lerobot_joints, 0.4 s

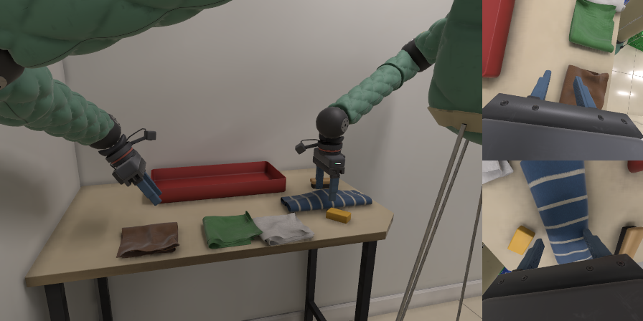R joints 69 40 -113 123 52 -73 31, 502 -106 49, 5 -3 -100, 88 -47 6, 77. L joints 59 58 -84 91 107 -69 -95, 702 342 90, -25 -48 -84, -88 47 0, 44. Torso joints 865. Base. Camera -55 697 417, 73 -62 -28, -65 -76 0
{"right_j1.pos": 69.0, "right_j2.pos": 40.3, "right_j3.pos": -112.6, "right_j4.pos": 123.2, "right_j5.pos": 51.6, "right_j6.pos": -72.6, "right_j7.pos": 31.2, "right_grip.pos": 70, "left_j1.pos": 58.5, "left_j2.pos": 57.7, "left_j3.pos": -83.5, "left_j4.pos": 90.9, "left_j5.pos": 107.1, "left_j6.pos": -69.2, "left_j7.pos": -95.3, "left_grip.pos": 40, "t1.pos": 865.3, "forward.pos": 0.0, "left.pos": 0.0, "turn_left.pos": 0.0}

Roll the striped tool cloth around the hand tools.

{"right_j1.pos": 68.0, "right_j2.pos": 39.8, "right_j3.pos": -113.1, "right_j4.pos": 121.7, "right_j5.pos": 50.5, "right_j6.pos": -71.6, "right_j7.pos": 31.1, "right_grip.pos": 70, "left_j1.pos": 58.5, "left_j2.pos": 57.7, "left_j3.pos": -83.5, "left_j4.pos": 90.9, "left_j5.pos": 107.1, "left_j6.pos": -69.3, "left_j7.pos": -95.2, "left_grip.pos": 40, "t1.pos": 864.8, "forward.pos": 0.0, "left.pos": 0.0, "turn_left.pos": 0.0}
